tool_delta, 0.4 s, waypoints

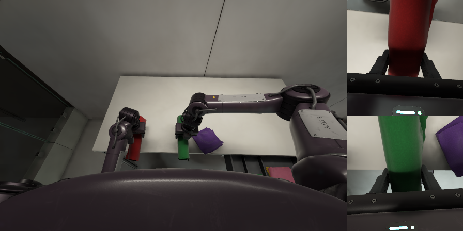R 51 641 254, -14 99 0, 99 14 0, 57. L -209 642 264, -10 99 0, -99 -10 0, 57. Base. Head 0 58. Camera 1641, 0 85 53, 100 0 0

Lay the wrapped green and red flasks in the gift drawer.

R500499499500500500495 L500501500500500500494 B498495500 E500500
